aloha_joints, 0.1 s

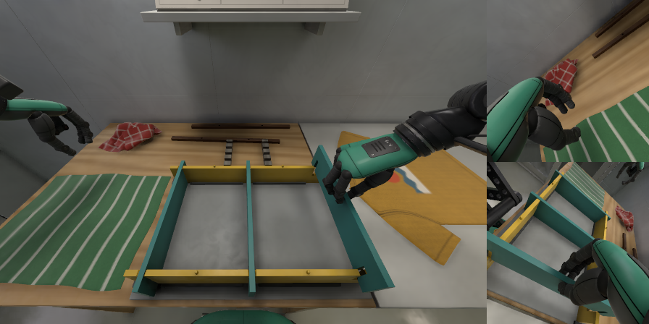R joints 48 77 -22 127 113 -80 -42, 382 -208 912, -1 -2 -100, 4 100 -2, 5, tips 15 36 124, 24 55 126, 5 56 125, -10 43 56, -22 42 51. L joints 76 94 -50 115 83 -66 23, 501 405 950, 0 0 -100, -100 1 0, 30, tips 15 -24 125, 24 -69 125, 6 -69 126, -10 -40 66, -21 -39 59. Torso joints 159. Base. Head 0 31. Camera 193 0 1200, 70 0 -71, 0 -100 0
[1.327, 1.644, -0.872, 2.002, 1.457, -1.155, 0.402, 0.31, 0.015, -0.024, 0.125, 0.024, -0.069, 0.125, 0.006, -0.069, 0.126, -0.010, -0.040, 0.066, -0.021, -0.039, 0.059, 0.831, 1.337, -0.386, 2.220, 1.973, -1.405, -0.742, 0.05, 0.015, 0.036, 0.124, 0.024, 0.055, 0.126, 0.005, 0.056, 0.125, -0.010, 0.043, 0.056, -0.022, 0.042, 0.051, 0.159, 0.000, 0.000, 0.000, 0.001, 0.549]

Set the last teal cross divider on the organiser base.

[1.327, 1.645, -0.873, 2.002, 1.457, -1.154, 0.402, 0.31, 0.015, -0.024, 0.125, 0.024, -0.069, 0.125, 0.006, -0.069, 0.126, -0.010, -0.040, 0.066, -0.021, -0.039, 0.059, 0.787, 1.358, -0.389, 2.222, 1.969, -1.363, -0.766, 0.00, 0.018, 0.057, 0.116, 0.021, 0.043, 0.121, 0.006, 0.047, 0.120, -0.010, 0.043, 0.056, -0.022, 0.042, 0.051, 0.159, 0.000, 0.000, 0.000, 0.000, 0.547]
